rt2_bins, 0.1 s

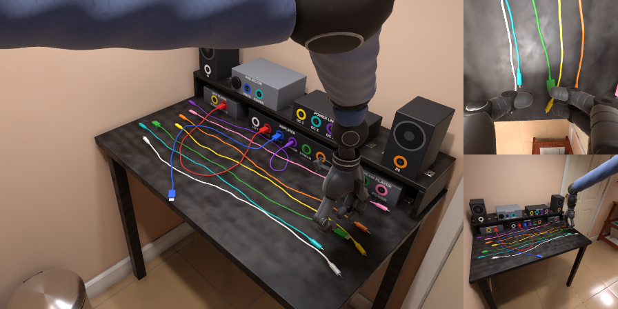R 225 -1001 61, -9 -5 -99, 49 -87 0, 29, tips 0 -25 158, 15 23 160, -15 30 160. Base. Camera -411 -650 775, 80 -10 -60, -12 -99 1

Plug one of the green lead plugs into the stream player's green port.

0 129 123 127 128 128 128 209 128 128 128 128 128 128 128 127 129 128 128 128
